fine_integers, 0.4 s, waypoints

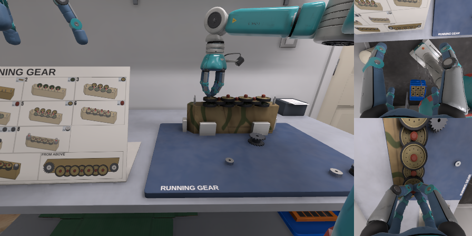R 443 -506 975, 0 2 -100, -5 100 2, 6, tips 0 -8 123, 8 0 122, 0 11 124, -11 0 123. L 415 -51 1112, 0 0 -100, 0 -100 0, 126, tips 0 73 123, 73 0 123, 0 -73 123, -73 0 123. Base. Head -43 21. Camera 145 -63 1077, 68 -64 -36, -68 -73 0
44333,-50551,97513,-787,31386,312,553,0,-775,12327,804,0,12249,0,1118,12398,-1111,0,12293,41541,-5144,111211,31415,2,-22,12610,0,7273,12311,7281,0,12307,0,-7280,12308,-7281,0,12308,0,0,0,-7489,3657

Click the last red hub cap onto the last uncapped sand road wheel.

44326,-50587,96459,-793,31400,300,0,-100,759,11428,-1040,100,11106,-200,-1586,10600,1189,100,10793,41545,-5164,111200,31416,1,-12,12610,0,7273,12311,7282,0,12307,0,-7281,12308,-7281,0,12308,-10,-8,-1,-7487,3657
